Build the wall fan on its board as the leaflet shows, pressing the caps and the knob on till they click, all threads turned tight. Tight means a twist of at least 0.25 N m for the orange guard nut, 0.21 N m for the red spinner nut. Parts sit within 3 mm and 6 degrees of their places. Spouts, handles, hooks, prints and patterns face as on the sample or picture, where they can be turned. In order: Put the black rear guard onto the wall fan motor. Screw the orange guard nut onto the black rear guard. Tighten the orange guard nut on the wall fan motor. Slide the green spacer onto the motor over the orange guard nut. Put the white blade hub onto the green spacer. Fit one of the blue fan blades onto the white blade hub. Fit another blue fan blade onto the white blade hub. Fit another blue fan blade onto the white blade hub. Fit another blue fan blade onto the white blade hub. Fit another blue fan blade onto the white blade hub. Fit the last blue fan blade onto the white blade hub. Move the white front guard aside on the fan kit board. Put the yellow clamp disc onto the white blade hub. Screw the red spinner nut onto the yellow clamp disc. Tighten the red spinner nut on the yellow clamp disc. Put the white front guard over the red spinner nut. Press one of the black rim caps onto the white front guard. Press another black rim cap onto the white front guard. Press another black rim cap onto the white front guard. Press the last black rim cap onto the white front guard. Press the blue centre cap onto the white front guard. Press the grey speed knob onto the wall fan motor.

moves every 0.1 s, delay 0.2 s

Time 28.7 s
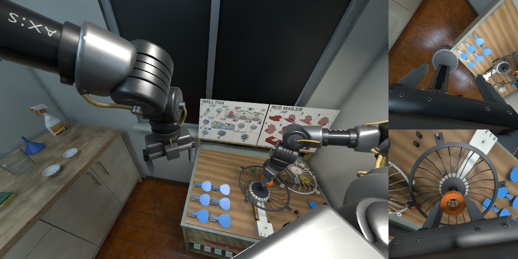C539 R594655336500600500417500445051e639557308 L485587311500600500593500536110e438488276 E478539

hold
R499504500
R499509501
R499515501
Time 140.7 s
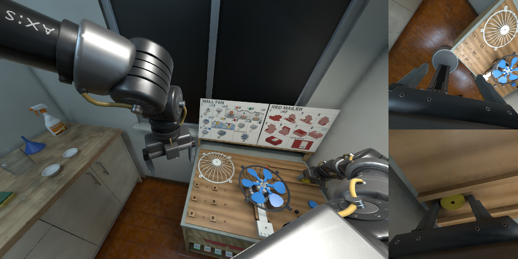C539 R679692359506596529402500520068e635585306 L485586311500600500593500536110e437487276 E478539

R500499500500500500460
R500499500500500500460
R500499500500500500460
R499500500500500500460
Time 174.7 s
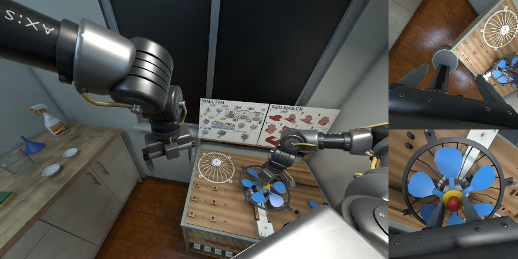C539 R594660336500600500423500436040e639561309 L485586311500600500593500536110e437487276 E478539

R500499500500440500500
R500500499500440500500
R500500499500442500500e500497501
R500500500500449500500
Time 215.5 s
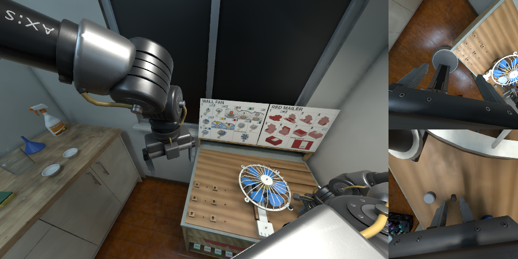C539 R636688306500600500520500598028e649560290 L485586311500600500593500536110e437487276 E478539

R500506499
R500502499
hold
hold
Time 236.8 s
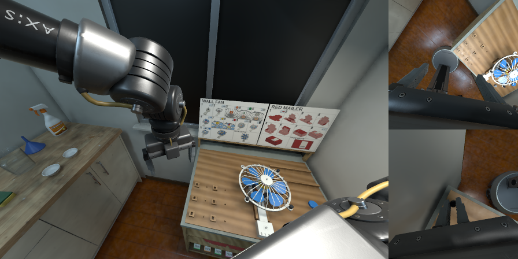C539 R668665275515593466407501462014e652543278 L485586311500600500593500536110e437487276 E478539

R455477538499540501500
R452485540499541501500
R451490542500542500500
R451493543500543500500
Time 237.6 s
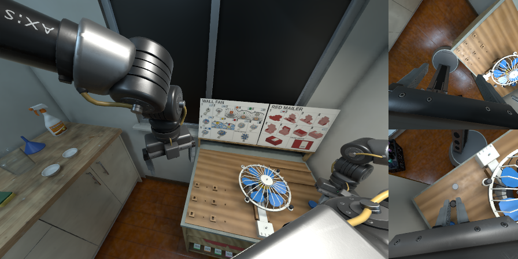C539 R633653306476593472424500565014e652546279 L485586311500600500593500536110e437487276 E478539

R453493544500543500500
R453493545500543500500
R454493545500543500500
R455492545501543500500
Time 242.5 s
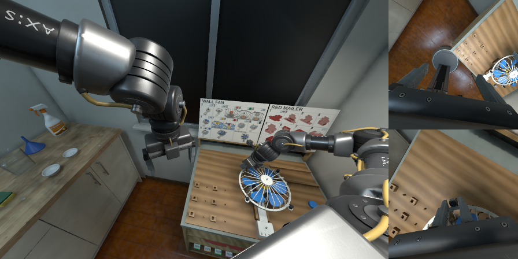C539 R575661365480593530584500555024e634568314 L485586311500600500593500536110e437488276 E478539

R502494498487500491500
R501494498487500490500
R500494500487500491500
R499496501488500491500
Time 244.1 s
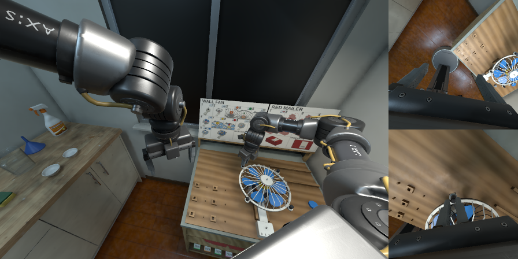C539 R575658364500600500584500555000e619569329 L485586311500600500593500536110e438487276 E478539

hold
R500502500
R500504500
R500507499
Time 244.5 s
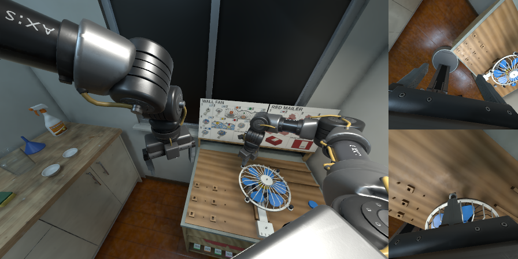C539 R575658365500600500584500555000e619569329 L485586311500600500593500536110e437487276 E478539

R500508498
R501508498
R502511497e500501500
R503513497
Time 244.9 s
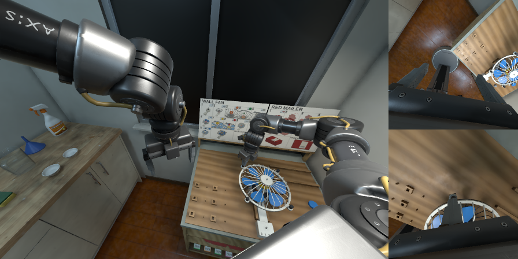C539 R575660365500600500584500555000e619570330 L485586311500600500593500536110e438488277 E478539

R504514496
hold
R505511495
R505507495
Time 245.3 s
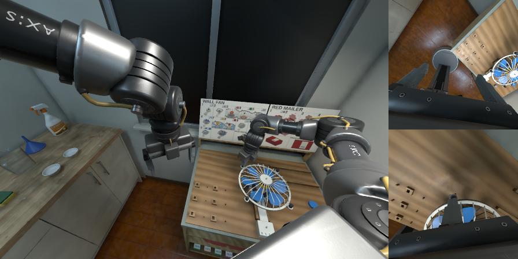C539 R575660365499600502584500555000e620569330 L486586311500600500593500536110e438488277 E478539

R504503496
R503500498
R501496500
R500493500
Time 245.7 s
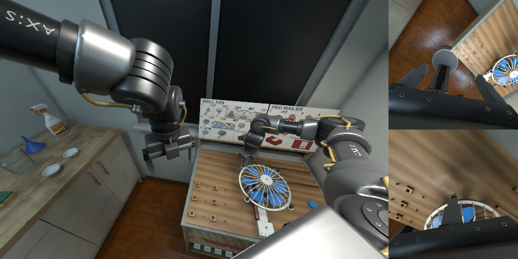C539 R575659365500600501584500555000e619569330 L485586311500600500593500536110e438488277 E478539

R499490500e500493501
R500492499e500493501
hold
hold
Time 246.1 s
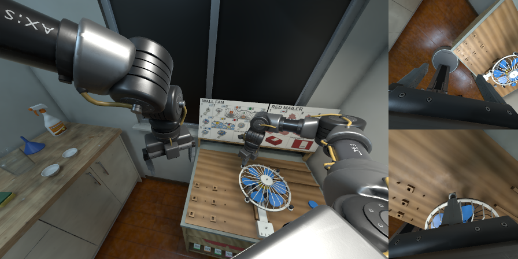C539 R575657364500600500583500555000e619567330 L485586311500600500593500536110e437487276 E478539

hold
hold
hold
R500490499500500500540e501493500
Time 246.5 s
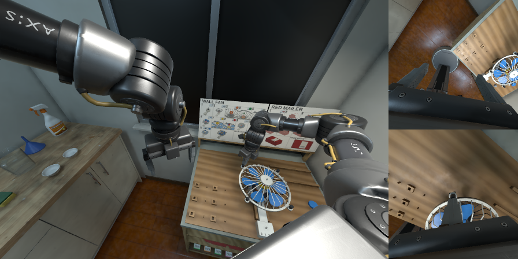C539 R575657364500600500584500555000e619567330 L485586311500600500593500536110e437488276 E478539

R504479497500500500540e505484498
R517471492500500500540e516475490
R531472484500500500540
R545481478500500500527
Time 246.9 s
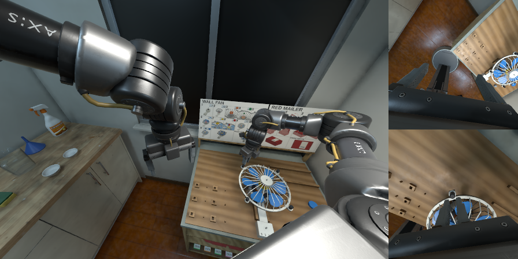C539 R578651363500600500583500555029e622561328 L485586311500600500593500536110e438488276 E478539

R552491475
R554500474
R554505475
R553508475
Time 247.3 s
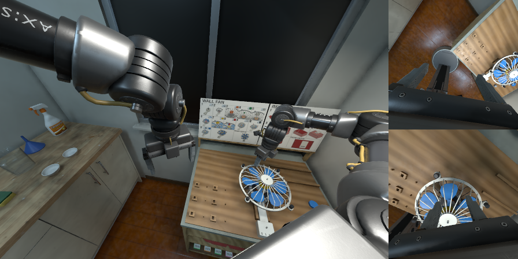C539 R596645354500600500583500555056e635558314 L485585311500600500593500536110e437487276 E478539

R553509475
R553509474
R553509475
R554509475
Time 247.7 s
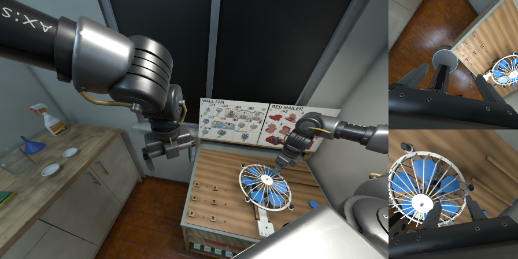C539 R617648344500600500583500555056e646557297 L485585311500600500593500536110e437487276 E478539

R554510475
R553511475
R551513475
R550517476
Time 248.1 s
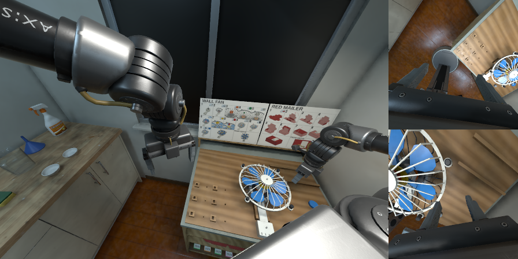C539 R638652335500600500583500555056e651555283 L485585311500600500593500536110e437487276 E478539

R548523477
R544531479
R538538482
R530546486
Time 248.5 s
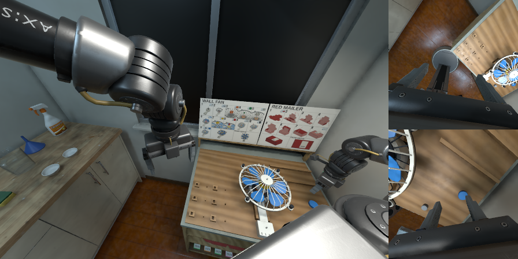C539 R656661326500600500583500555056e653554277 L485585311500600500593500536110e437487276 E478539

R521548491
R512543495e489512534
R505532498e489510529
R500517499
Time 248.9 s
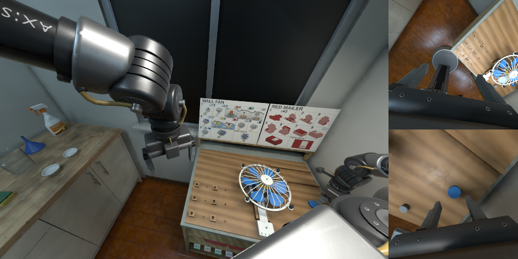C539 R666679321500600499583501555056e650559287 L485586311500600500593500536110e437487276 E478539

hold
R499500499
hold
hold
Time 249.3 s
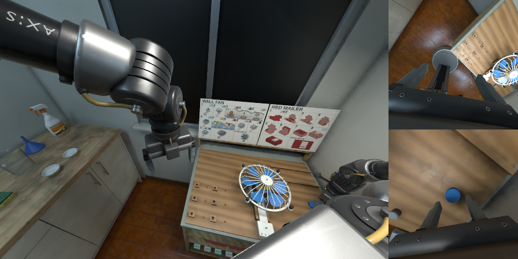C539 R666684321500600500583500555056e648561291 L485586311500600500593500536110e437488276 E478539

R499506501
R499513502500499500500
R499518501
R499519501
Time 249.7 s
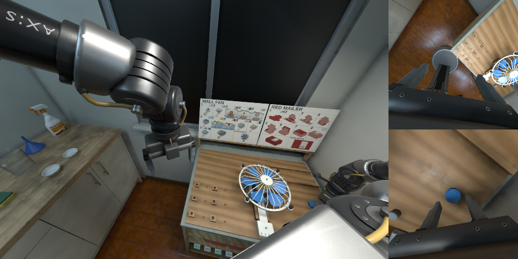C539 R666686321500600500583500555056e647562293 L485586311500600500593500536110e437488276 E478539

R499516500e493512509
R500512500e496511505
R500506499e499506500
hold
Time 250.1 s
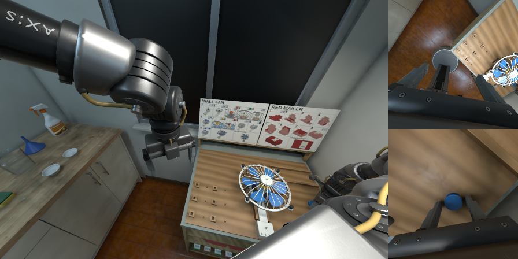C539 R665693321500600500583500556056e645567297 L485586311500600500593500536110e437488276 E478539

hold
hold
R500500500500500500460
R500500500500500500460
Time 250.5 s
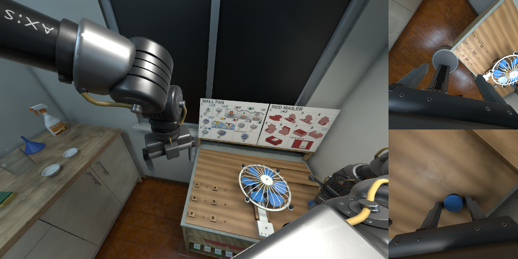C539 R665693321500600500583500556056e645567298 L485586311500600500593500536110e437487276 E478539

R500500499500500500460
R500500499500500500460
hold
hold
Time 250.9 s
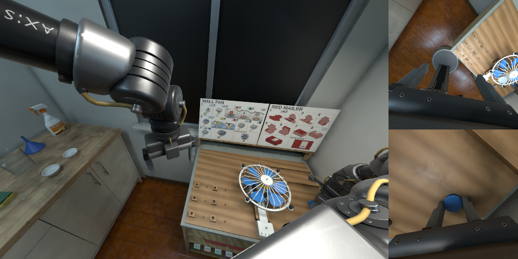C539 R665693321500600500583500556040e645567298 L485586311500600500593500536110e437487276 E478539

R500495500
R500486500
R498472501
R494459501
R489450502
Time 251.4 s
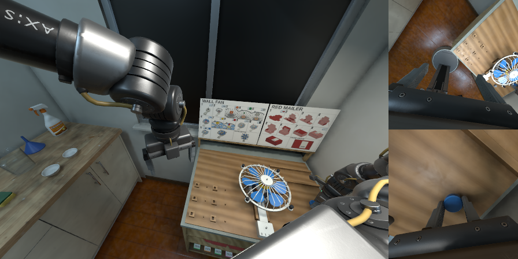C539 R665688321500600500583500556040e646563294 L485586311500600500593500536110e437487276 E478539

R482446503
R473449505
R465453507
R458460509
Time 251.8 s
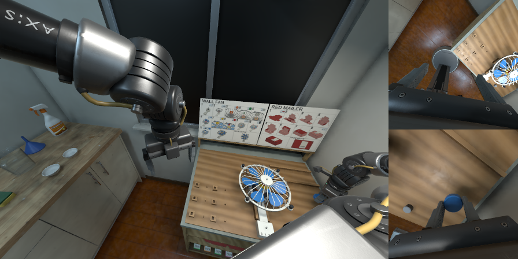C539 R659668323500600500583500556040e651552282 L485586311500600500593500536110e437487276 E478539

R452467510
R448475511
R444480511
R443484511
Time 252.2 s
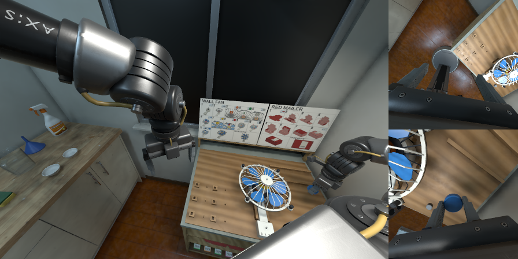C539 R642655326500600500583500556040e652548278 L485586311500600500593500536110e437487276 E478539

R443486511
R443487511
R442487511500501500500
R442489511
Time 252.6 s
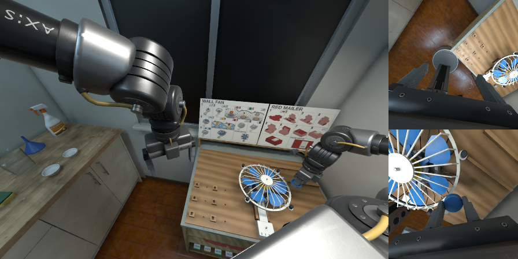C539 R620649331500600500583500556040e650552286 L485586311500600500593500536110e437487276 E478539

R445492511
R452496510
R465502507
R480505503
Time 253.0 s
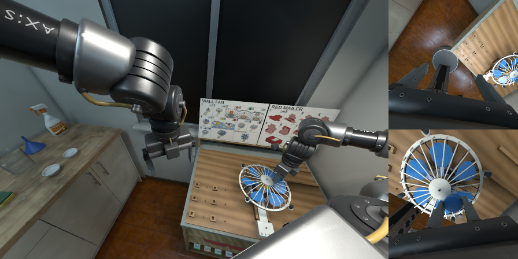C539 R599645335501600500584499555040e644558301 L485586311500600500593500536110e438487276 E478539

R491504501
R498501500500500501500
hold
hold
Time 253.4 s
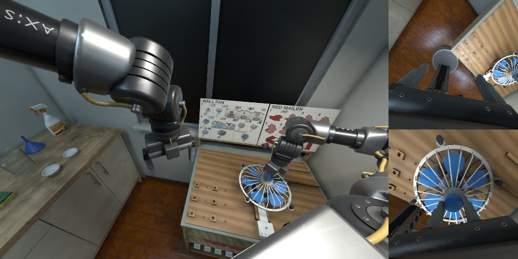C539 R594647336500600500584500555040e641561305 L485586311500600500593500536110e437487276 E478539

R500504500
R500508500
R501510499
R501510499
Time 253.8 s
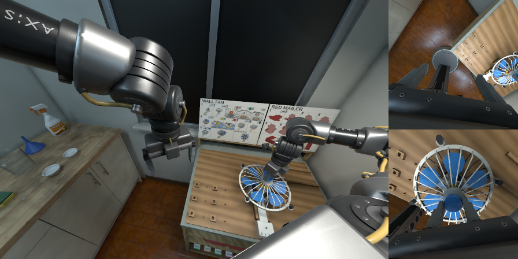C539 R594648336500600500584500555040e641561305 L485586311500600500593500536110e438487276 E478539

R500509499
R500508500
R500506500
R500508500
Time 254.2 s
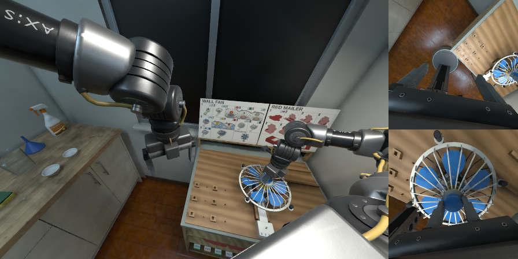C539 R594651336500600500584500555040e641562305 L485586311500600500593500536110e437487276 E478539

R500510500
R500512500
R500513500
R500511500
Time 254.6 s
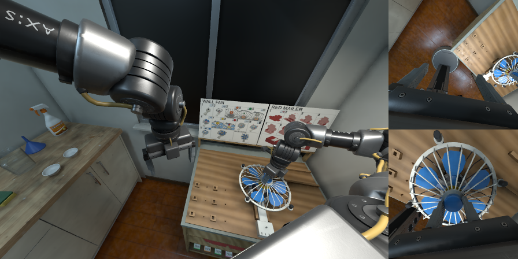C539 R595652337500600501584500555040e642562306 L485586312500600500593500536110e438488277 E478539

R500507500
R500503500
R500500500
R500499500
R500498500
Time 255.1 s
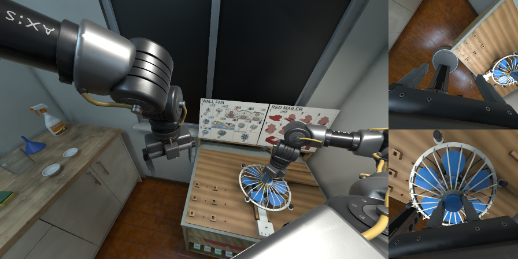C539 R594652336500600500584500555040e641562305 L485586311500600500593500536110e438487276 E478539

hold
hold
hold
R499499500500500500510
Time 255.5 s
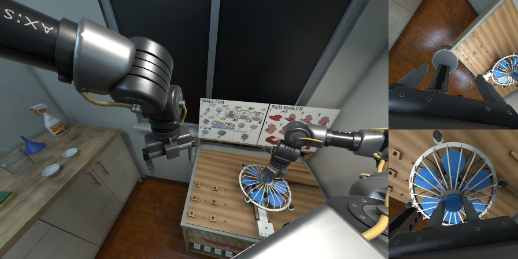C539 R594652336500600500584500555040e641562305 L485586311500600500593500536110e437487276 E478539

hold
hold
R500499499
R500495499
R500488500
